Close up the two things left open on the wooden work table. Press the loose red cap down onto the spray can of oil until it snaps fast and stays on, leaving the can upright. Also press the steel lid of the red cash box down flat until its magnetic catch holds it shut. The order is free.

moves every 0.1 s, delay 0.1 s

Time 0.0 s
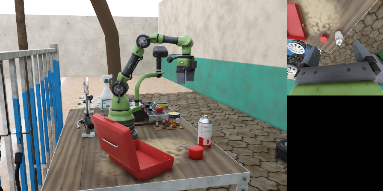C511 R550546556500600500555500583094

hold
R495501496
R488503489499501501496
R477505477499503501500
R466508466498504502497
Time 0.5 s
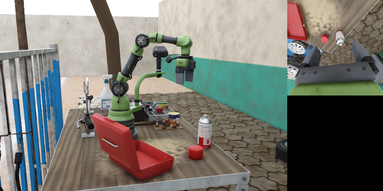C511 R547546554500600500555500583090

R457509458498505502500
R452511454497506503497
R449511451497506503500
R448512450497506503497
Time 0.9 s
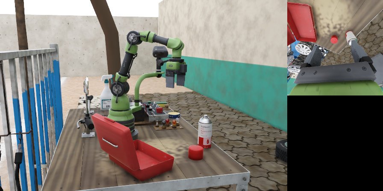C511 R534550541498600497560503580084

R448512450497506503500
R448512450497506503497
R447512450496506503500
R447512449496506504497
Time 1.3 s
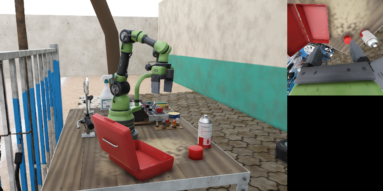C511 R517554524495600495565507575078

R447512449497506504500
R448512449497506504497
R447512449497506503500
R447511449496506503497
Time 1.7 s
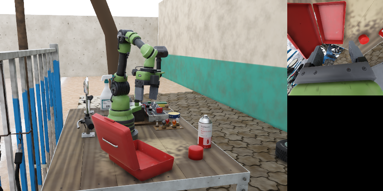C511 R497558505491599492571512570072

R447511449496506503500
R447511449496506504497
R449512451497506504500
R452511453497506503500
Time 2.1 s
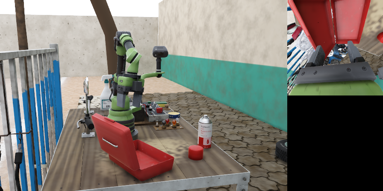C511 R480562489487599489575517564066

R459509460497505503500
R468507469498504502500
R479505479
R489502489499501501500
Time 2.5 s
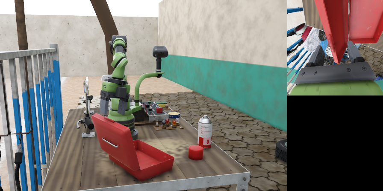C511 R469564478484598488578520560066

R495501495
hold
hold
hold
R499509499
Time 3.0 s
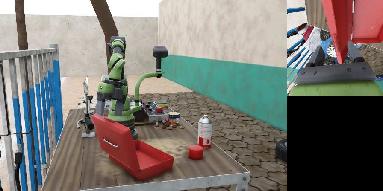C511 R467565476484598488578521560066

R498519498
R498530498
R499533499
R506527505499500501500
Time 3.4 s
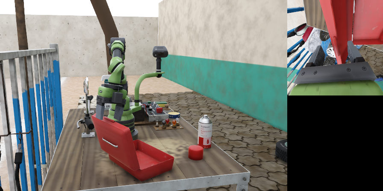C511 R467570476484598488578521560066

R514516511498500502500
R521505516498500503500
R524498518498500503500
R527496521498500503500
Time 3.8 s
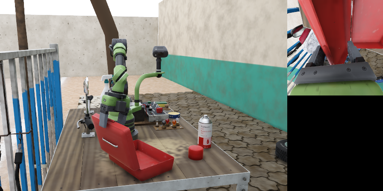C511 R470577478482597486577523559067

R530497523497500503500
R534500526496500504500
R537503529496500505500
R538510529495500506500
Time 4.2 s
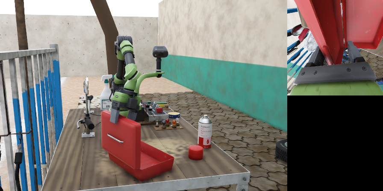C511 R481575487477595482576530558066

R537517528495500507500
R534526526495500506500
R531531524496500506500
R528534522496500505500
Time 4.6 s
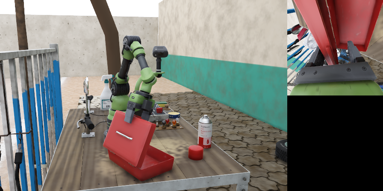C511 R493581496469592476573539556066

R526534520497500504500
R522533517
R519531514
R515529511
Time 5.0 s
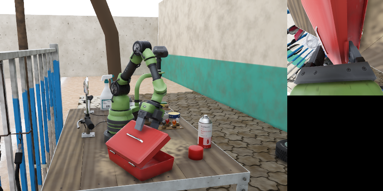C511 R501591502465590473571544555066

R512526509
R510523508
R509520507
R508517506
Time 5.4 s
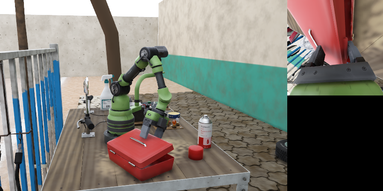C511 R506601506465590473571544555066

R507514505
R507512505
R506511505
R504508504
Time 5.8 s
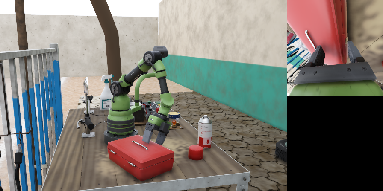C511 R508606507465590473571544555066

hold
hold
R501503501
hold
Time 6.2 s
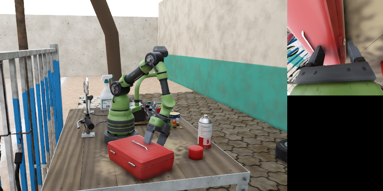C511 R509607508464589473571545554067

hold
R501494501502500498497
R503486502502500497500
R509480504504500495500
R518481508504500494507
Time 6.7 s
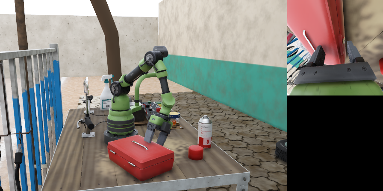C511 R510605509466590474572543555064

R532488513506500492500
R545494518507500491511
R556499522509500489500
R562502523510500488506
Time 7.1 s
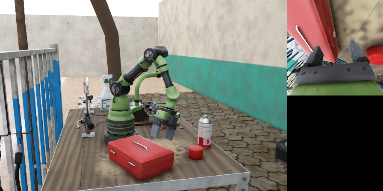C511 R523600514476595481576531558076

R566506518510500487500
R567510511510500486504
R563515501510500486500
R555517493510500487500
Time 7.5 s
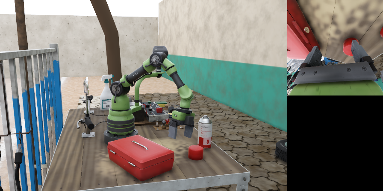C511 R542602518488599491579515560087

R542516489508500490500
R529513488506500493500
R517509491503500495500
hold
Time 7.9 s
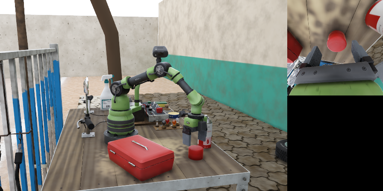C511 R555607515498600500580501561087

hold
hold
hold
R500508500
R500516500
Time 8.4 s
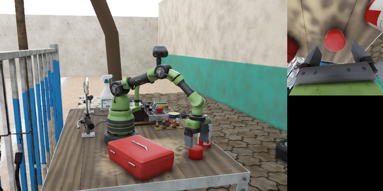C511 R557608514500600500580500561087

R500526500
R499530501
R500528500
R500523500
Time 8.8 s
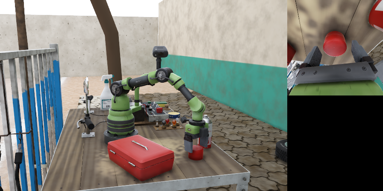C511 R557615514500600500580500561087

R500515500
hold
hold
R500500500500500500472
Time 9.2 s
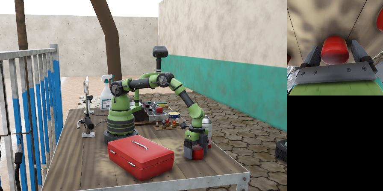C511 R557621514500600500580500561087

hold
hold
R500500500
hold
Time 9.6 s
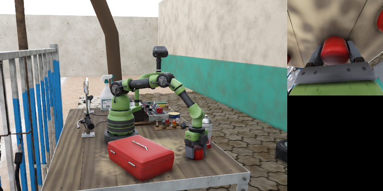C511 R557621514500600500580500561065

R500500500500500500493
R500500500500500500504
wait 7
R500491500
R500480500
R500464501
R500451501
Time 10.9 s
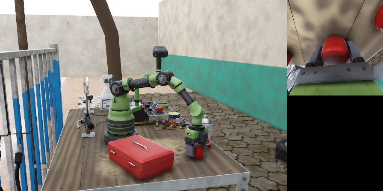C511 R557616514501600500580500561065

R500442504
R500437506
R499435512
R499436518
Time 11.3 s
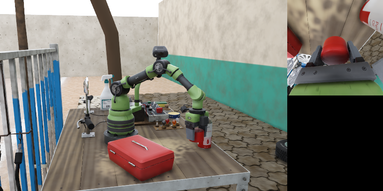C511 R557598516501600500580499561065

R500444529
R502454538
R512467547
R523478550
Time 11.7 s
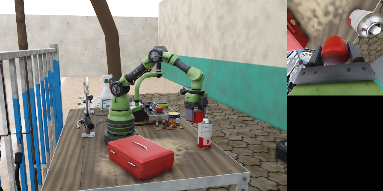C511 R557580525501600500580500561065

R533488547
R538494540
R534499529
R528501520
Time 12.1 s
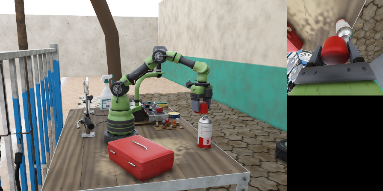C511 R569576541500600500580500561065

R517501511
hold
hold
hold
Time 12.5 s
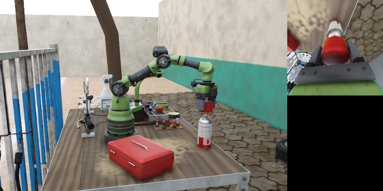C511 R573576544500600500580500561065

R500501500
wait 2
R500509500
R500517500
R500525500
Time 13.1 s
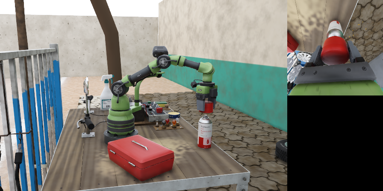C511 R573577544500600500579500561065

R500526500
R500523500
R500519500
R500515500
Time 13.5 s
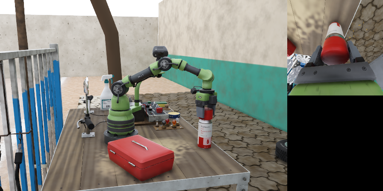C511 R573586544500600500580500561065

R500512500
R500511500
R500510500
R500510500
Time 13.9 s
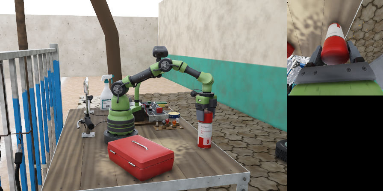C511 R573589544501600500580500561065

hold
R500506500
R500503500
R500500500
R500498500
R500497500
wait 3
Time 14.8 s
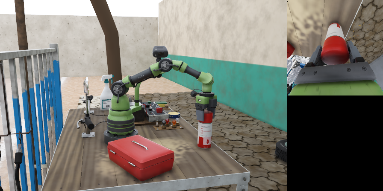C511 R573589544500600500580500561065

hold
R500500500
R500502500500500500529
hold
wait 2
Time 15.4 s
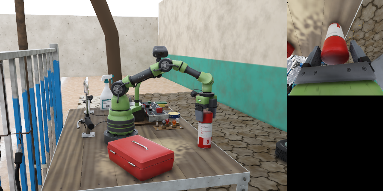C511 R573589544500600500580500561091

R500499500
R500492500
R500482500
R500469500
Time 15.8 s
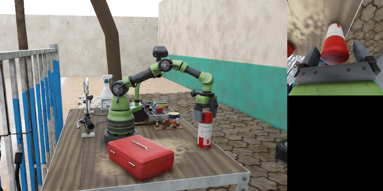C511 R573587544500600500579500561094

R500460500
R500454500
R500455500
R500462500
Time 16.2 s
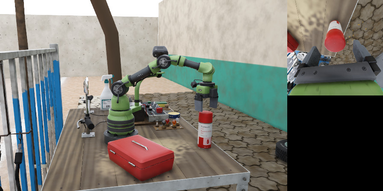C511 R573573544500600500579500561094

R500472500
R500484500
hold
R500498500
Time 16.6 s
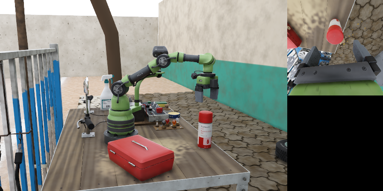C511 R573565544500600500580500561094

hold
hold
hold
hold
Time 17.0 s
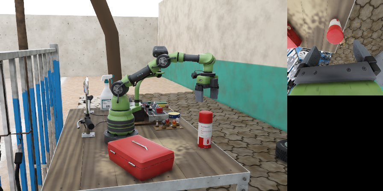C511 R573565544500600500580500561094

hold
hold
hold
hold
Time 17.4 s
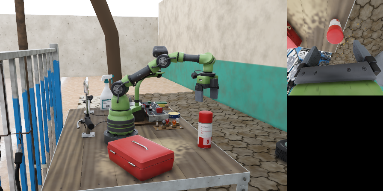C511 R573565544500600500580500561094

done
